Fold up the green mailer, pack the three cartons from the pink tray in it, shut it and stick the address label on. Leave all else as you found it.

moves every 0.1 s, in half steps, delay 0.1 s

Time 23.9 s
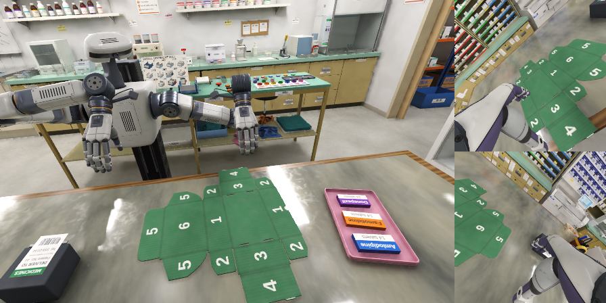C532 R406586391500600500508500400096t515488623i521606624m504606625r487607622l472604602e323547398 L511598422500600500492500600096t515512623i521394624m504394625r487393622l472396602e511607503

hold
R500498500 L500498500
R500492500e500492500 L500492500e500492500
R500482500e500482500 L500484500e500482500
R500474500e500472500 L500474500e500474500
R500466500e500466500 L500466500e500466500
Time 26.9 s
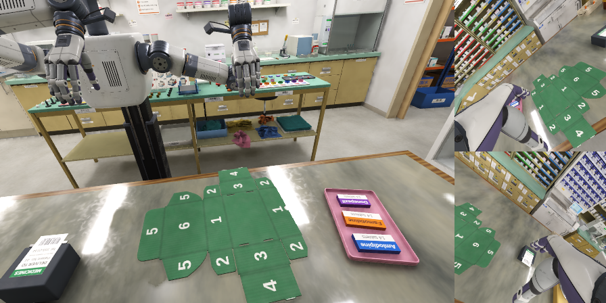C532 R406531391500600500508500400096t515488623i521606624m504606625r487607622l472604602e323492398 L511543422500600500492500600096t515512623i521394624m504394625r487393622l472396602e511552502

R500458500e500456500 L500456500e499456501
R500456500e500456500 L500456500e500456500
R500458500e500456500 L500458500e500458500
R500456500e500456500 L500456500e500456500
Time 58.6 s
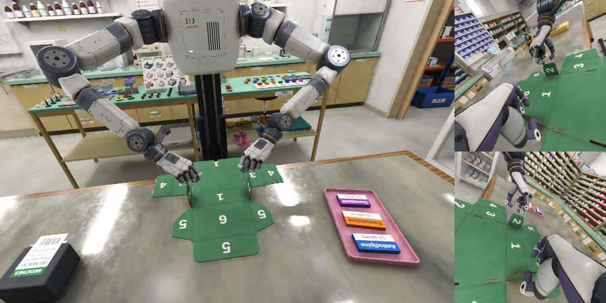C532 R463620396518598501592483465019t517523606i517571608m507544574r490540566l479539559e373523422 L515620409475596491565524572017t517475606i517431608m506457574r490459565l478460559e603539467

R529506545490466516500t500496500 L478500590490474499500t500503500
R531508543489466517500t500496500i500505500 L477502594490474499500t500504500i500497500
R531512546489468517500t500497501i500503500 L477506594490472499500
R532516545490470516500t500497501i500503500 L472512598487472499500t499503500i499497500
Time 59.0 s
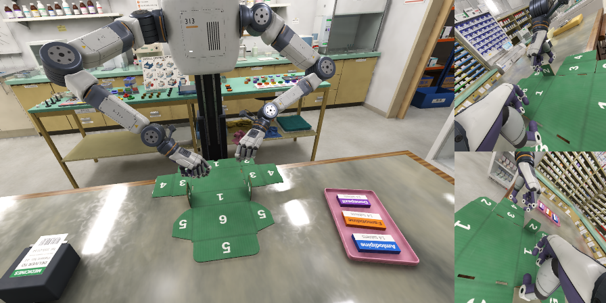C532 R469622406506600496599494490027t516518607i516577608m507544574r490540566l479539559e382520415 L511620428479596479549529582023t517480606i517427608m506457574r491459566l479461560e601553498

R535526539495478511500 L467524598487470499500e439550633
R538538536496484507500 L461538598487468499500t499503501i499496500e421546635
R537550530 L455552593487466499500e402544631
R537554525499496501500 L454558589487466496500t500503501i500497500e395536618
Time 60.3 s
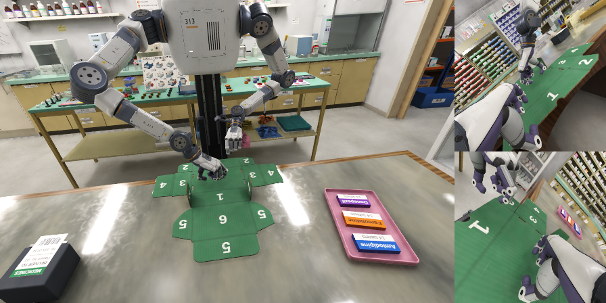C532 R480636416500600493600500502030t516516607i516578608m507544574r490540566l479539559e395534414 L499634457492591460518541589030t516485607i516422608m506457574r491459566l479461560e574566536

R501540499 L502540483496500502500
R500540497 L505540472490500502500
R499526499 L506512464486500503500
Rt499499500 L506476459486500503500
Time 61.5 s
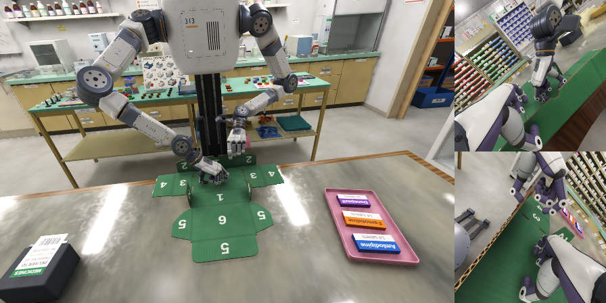C532 R481641415500600492600500502030t516516607i516578607m507544574r490540566l479539559e397537415 L502626431492593463519538591031t517485608i516421608m506457574r491459566l479461560e575573518

Rt500498501i499502502 L506528448520500497500
L504520467513500498500t498498499
L502512483507500498500t498498499
L503508489
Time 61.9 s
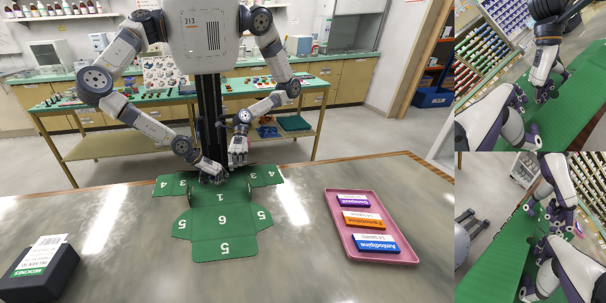C532 R481641415500600492600500502030t515516607i516577607m507544574r490540566l479539559e397537415 L502629424494596474519527594030t516484607i516421608m506457574r491459566l479461560e575574509

Rt501498501i499503503 L501498499
R496524499 L500486514
R496514499500500500500 L498470540500498500500
R496502502t501498501 L497462567500496500500e510484551
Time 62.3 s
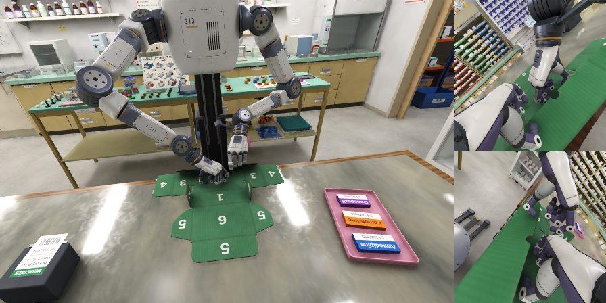C532 R481641415500600493600500502030t515516607i516577607m507544574r490540566l479539559e397537415 L502628426495597475519526595029t516483606i516421608m506457574r491459566l479461560e576574512

R494494506492500500500i499504502 L506464578500484500500t499501500e502482568
R495486511483500498500t501498500 L517472580503472500500
R498482517477500498500t500501499 L524480579504464498500
R496482518474500495500i500499499 L529486577504466498500t501502501
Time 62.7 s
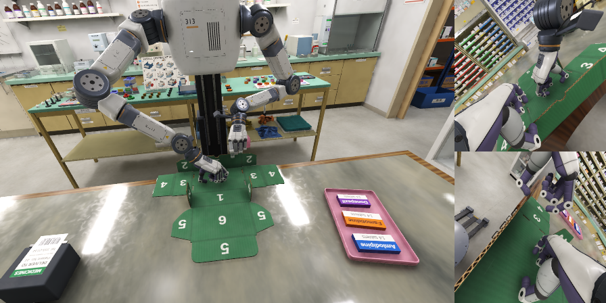C532 R481639416501599487600500502033t516514608i515581609m507544574r490540566l479539559e392541418 L504622439497597475510525596029t515483606i516421608m506457574r491459566l479461560e576571522

R499486521470500496500i500498498 L537496571508472500500
R498494523466500495500 L548504568511480500500
R501498525463500495500i500498499 L555512564516490501500e546452530
R499502527463500495500i500499500 L556516560516496501500e558448514
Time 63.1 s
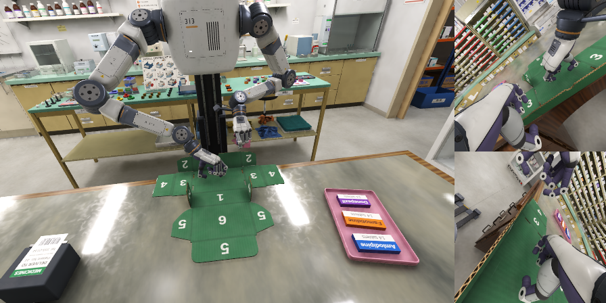C532 R480636420503594466600497503031t516515607i516579608m507544574r490540566l479539559e382553434 L513620455502598481490519598031t516485607i516421608m506457574r491459566l479461560e578563537

R501502523467500496500 L546514547514500503500
R499502516476500496500 L532510533510500501500
R499502507486500497500 L517506517506500500500
hold
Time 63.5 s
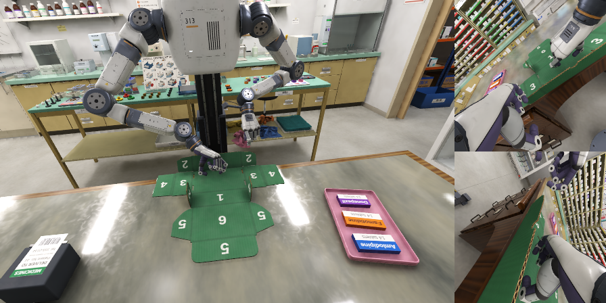C532 R480636423505585448600496503031t516515607i516578608m507544574r490540566l479539559e379560445 L521622464501599489489511599031t516485607i516421608m506457574r491459566l479461560e586555538

hold
hold
hold
R503514500
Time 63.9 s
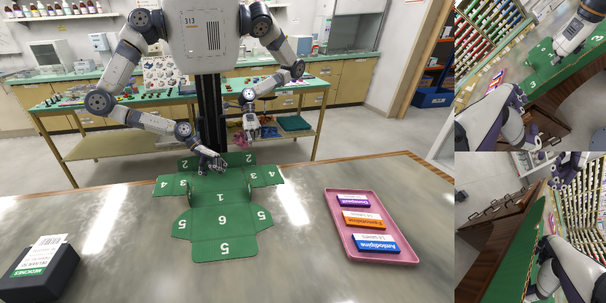C532 R480636423505585447600496503031t516515607i516578608m507544574r490540566l479539559e379560445 L521623464501599489489511599031t516485607i516421608m506457574r491459566l479461560e586555538

R504528498500502500500
R503538497
R501534499500504500500 L500504500
R501528499 L503520494493500499500
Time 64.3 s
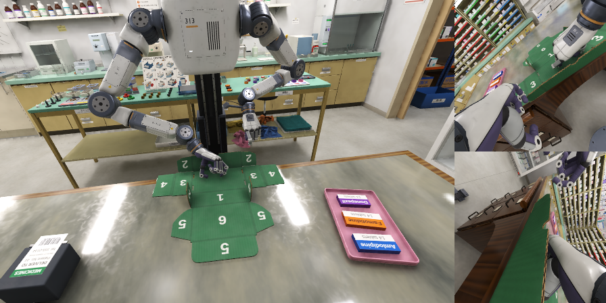C532 R481640423504584447600496502029t512517606i516578608m507544574r490540566l479539559e381563447 L521623464501599489489511599031t516485607i516421608m506457574r491459566l479461560e586555538

R501526496 L507540484487502499500
Rt506499501 L512552470482504499500
Rt507499501 L515550459479504499500
Rt508498501 L509526445477502498500
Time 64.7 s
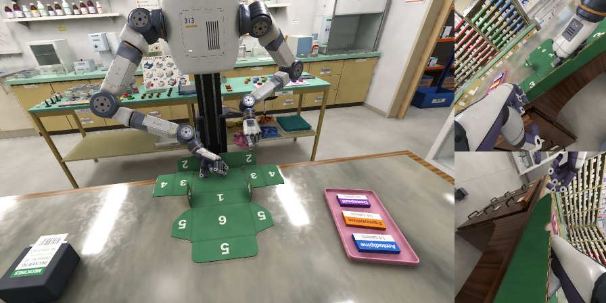C532 R481640423504584446600496501029t511517606i516578607m507544574r490540566l479539559e381563448 L523631459502597478491523597031t516485607i516422607m506457574r491459566l479461560e583558538

Rt509498501 L500502434477500498500
Rt510498501i500501501 L483484423480500498500e475536474
Rt511497501 L463480426484500499500i500501500
Rt512497501 L442484442490500499500t500499499
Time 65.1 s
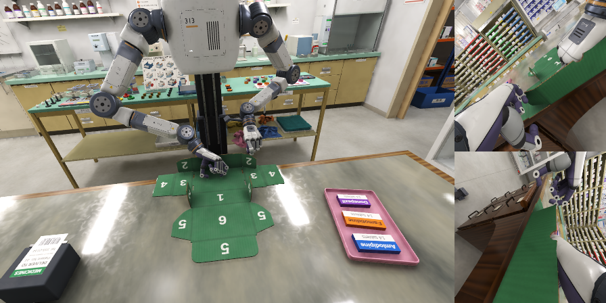C532 R481640423503584446600496501029t511517607i516578607m507544574r490540566l479539559e382563447 L520629446503593464492536593030t516485607i516422607m506457574r491459566l479461560e578564534

Ri500502501 L431490462t500496499i500503500
R498526496501500499500t513497501 L436496480t500498500i500502500
Rt514497501 L447498488t501496499i501504499m500500498r499500498l500500498
L458504498t501493499i501507498m500500497r499500497l500500497
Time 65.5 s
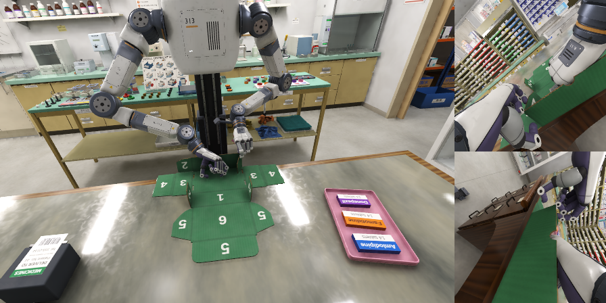C532 R481640423503584446600497501030t512516607i516578607m507544574r490540566l479539559e382563447 L508627441503592462491538592026t516482607i516425607m506457573r490459566l479461559e568571532

Rt515497500 L470508499t501494499m500500497l501500497
L482504499t500495499i501505499m500500497r500500497l501500497
R497526497t515497500i499502501 L486504503t500499500i500501500m500500497r500500497
Rt515496500 L489504503m500500497l500500498e496504496
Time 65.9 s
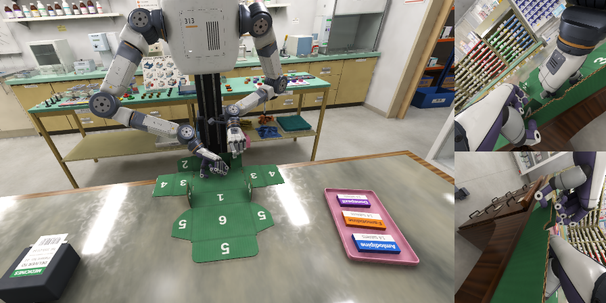C532 R481640423503584446600497501030t514516607i516579608m507544574r490540566l479539559e382563446 L503628442504593462492538592017t516476606i517431606m506457570r490460562l479461556e564573532

Rt515496500 L489504503t500503500i500497501m500500497r500500497l500500498
Rt515496500i500500501 L489504500t500498500i500502501m500500497l500499498
Rt515496500i500499500 L490504502m500499498r500499498
Rt515496500 L492504503t501496500i501505500m500499498l500499499
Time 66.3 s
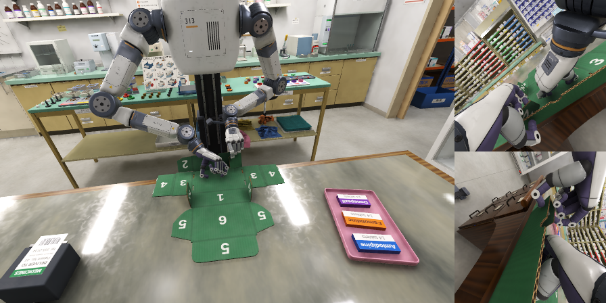C532 R481640423503584446600498501031t515516607i516580609m507544574r490540566l479539559e382563446 L501629443504593462492538592016t516475606i517431607m506456565r490460559l479460553e562573532

Rt515496500 L494504503t500499500i500502500r500499498l500499499
Lt500498499i500503499r500499499
Ri500499499 L497502500r500499499
Rt515496500 L497502500t501498500m500500501
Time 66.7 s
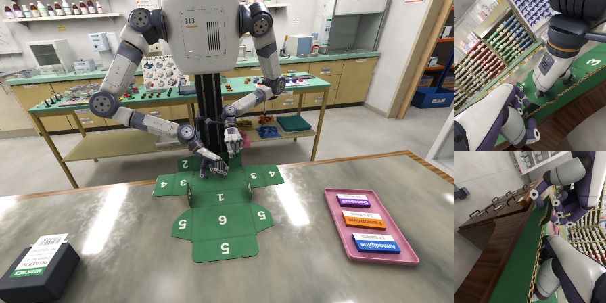C532 R481640423503584446600498502030t515516607i516579608m507544574r490540566l479539559e382563446 L500629444504593462492538592013t517473605i518434607m506455564r490458558l478459552e562573533

Lt501498500i500503500
Rt516495500 Lt501498500
Lt500498500
Rt515495500 L503498497t500497500i500503500
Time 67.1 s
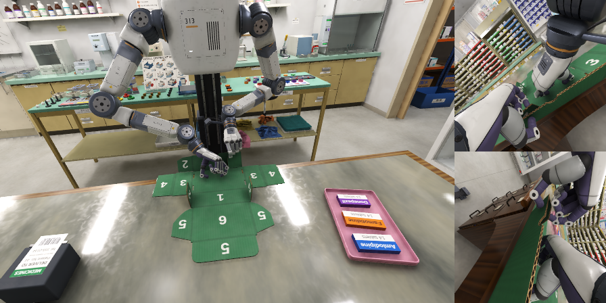C532 R481640423503584446600498502030t515516607i516578607m507544574r490540566l479539559e382563446 L499629444504593462492538592010t517471606i518436607m506455565r490458558l478459552e561573533

L504496496
L504492496t500497499
Rt514496500 L504490496
L506480500t500500499i500500499
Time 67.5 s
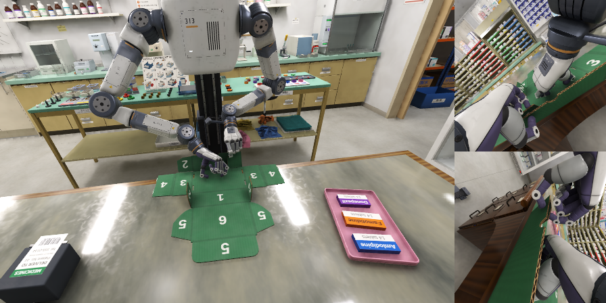C532 R481640423503584446600498502030t515516607i516578607m507544574r490540566l479539559e382563446 L500628444504593462492538592008t517470606i518438607m506455565r490458558l478459552e562573533

L510470504t500502500i500499500
Rt513495500 L511460508t500503500i500497500
L514460508501502501500t500501500i500499500
L526466505502510504500t500503501i499495501m500501504r500500503l500501503
